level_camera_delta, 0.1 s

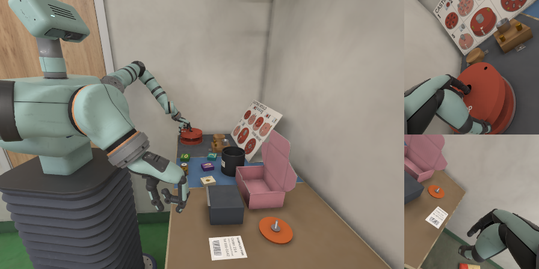R -58 245 271, 0 100 0, 99 0 -11, 11, tips 12 23 104, 13 56 105, 5 37 62. L -109 437 1166, 0 100 0, -86 -1 -51, 38, tips 13 -5 105, 13 -73 106, 5 -38 53. Base. Camera 509, 0 36 93, 100 0 0

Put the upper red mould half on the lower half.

R500500500500500500501t500500500i500500500m500500500 L500501500500500500485t502472496i502528496m500500501
